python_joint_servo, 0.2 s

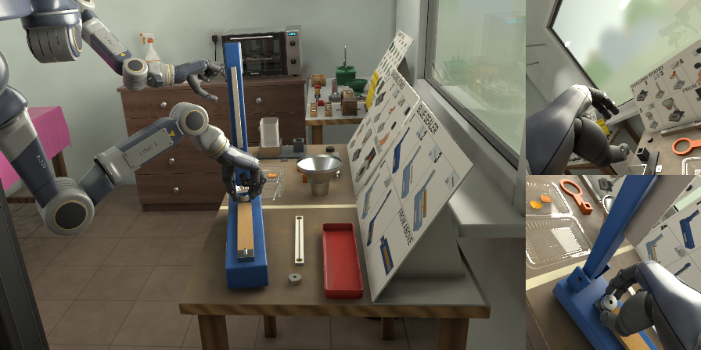R joints -45 24 15 86 -11 -73 8, 495 53 84, -1 0 -100, 93 36 -1, 25, tips 16 27 124, 24 67 126, 6 67 125, -9 40 63, -21 39 57. L joints 93 98 -130 129 -37 -56 129, 451 379 273, 68 18 -71, -68 -18 -71, 48, tips 15 -15 124, 24 -78 125, 6 -79 125, -10 -40 66, -21 -39 59. Torso joints 635. Base. Camera 511 -1008 554, 3 93 -37, 100 -6 -7
right.servo_j([-0.784, 0.420, 0.269, 1.507, -0.198, -1.278, 0.132])
right.gripper.move(0.025)
right.move_thumb(0.016, 0.027, 0.124)
right.move_index(0.024, 0.067, 0.126)
right.move_middle(0.006, 0.067, 0.125)
right.move_ring(-0.009, 0.040, 0.063)
right.move_little(-0.021, 0.039, 0.057)
left.servo_j([1.628, 1.719, -2.277, 2.243, -0.652, -0.986, 2.250])
left.gripper.move(0.048)
left.move_thumb(0.015, -0.015, 0.124)
left.move_index(0.024, -0.078, 0.125)
left.move_middle(0.006, -0.079, 0.125)
left.move_ring(-0.010, -0.040, 0.066)
left.move_little(-0.021, -0.039, 0.059)
torso.move(0.635)
base.move(0.000, 0.000, 0.000)

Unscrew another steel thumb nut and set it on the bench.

right.servo_j([-0.897, 0.481, 0.267, 1.421, -0.539, -1.387, 0.685])
right.gripper.move(0.015)
right.move_thumb(0.015, 0.033, 0.124)
right.move_index(0.024, 0.061, 0.126)
right.move_middle(0.006, 0.063, 0.125)
right.move_ring(-0.010, 0.040, 0.066)
right.move_little(-0.021, 0.039, 0.060)
left.servo_j([1.626, 1.719, -2.277, 2.241, -0.651, -0.985, 2.250])
left.move_ring(-0.010, -0.041, 0.066)
